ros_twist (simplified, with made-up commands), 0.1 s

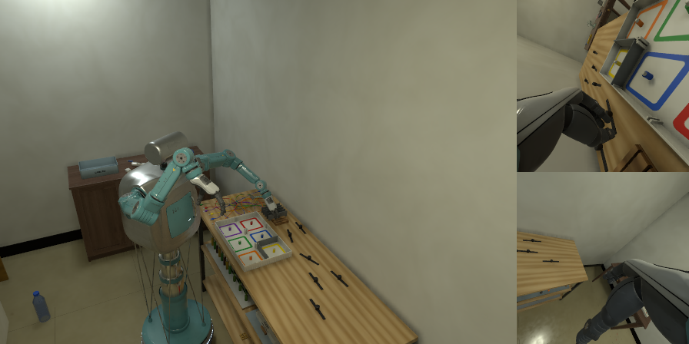R 505 -258 638, 0 0 -100, 100 0 0, 96, tips 15 -12 123, 21 106 124, 4 106 125. L 425 536 97, 25 25 -94, -79 61 -5, 12, tips 15 -34 125, 21 -60 125, 4 -61 125. Base. Camera 1213 -1214 1406, -41 79 -46, 88 48 3

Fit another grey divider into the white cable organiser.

right_twist: {linear: {x: 0.000, y: 0.000, z: 0.000}, angular: {x: 0.00, y: 0.00, z: 0.00}}
right_gripper: {position: 0.096}
right_thumb: {thumb_x: 0.000, thumb_y: 0.000, thumb_z: 0.000}
right_index: {index_x: 0.000, index_y: 0.000, index_z: 0.000}
right_middle: {middle_x: 0.000, middle_y: 0.000, middle_z: 0.000}
left_twist: {linear: {x: -0.053, y: 0.257, z: 0.003}, angular: {x: 0.03, y: 0.12, z: 0.07}}
left_gripper: {position: 0.012}
left_thumb: {thumb_x: 0.000, thumb_y: 0.000, thumb_z: 0.000}
left_index: {index_x: 0.000, index_y: 0.000, index_z: 0.000}
left_middle: {middle_x: 0.000, middle_y: 0.000, middle_z: 0.000}
cmd_vel: {linear: {x: 0.000, y: 0.000}, angular: {z: 0.00}}
